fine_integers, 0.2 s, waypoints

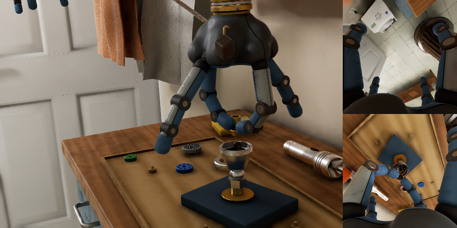R 739 -252 140, 0 0 -100, -36 93 0, 12, tips 0 -16 163, 133 0 168, 0 16 163, -132 0 169. L 382 452 348, 7 -4 -100, 27 -96 5, 195, tips 0 110 179, 110 0 179, 0 -110 179, -110 0 179. Camera 519 -906 355, 18 95 -26, 98 -20 -7
73948,-25241,14047,5718,-30868,4,1197,0,-1564,16281,13250,1,16768,-3,1593,16259,-13154,3,16855,38208,45211,34844,30671,4243,944,19540,0,10978,17881,10985,2,17878,3,-10986,17877,-10986,5,17877

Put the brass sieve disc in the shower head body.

73955,-25196,14039,5712,-30883,42,811,0,-1404,16155,13223,1,16785,-2,1305,16080,-13198,3,16834,38226,45216,34833,30661,4244,954,19540,0,10979,17881,10986,2,17877,2,-10987,17877,-10987,5,17877
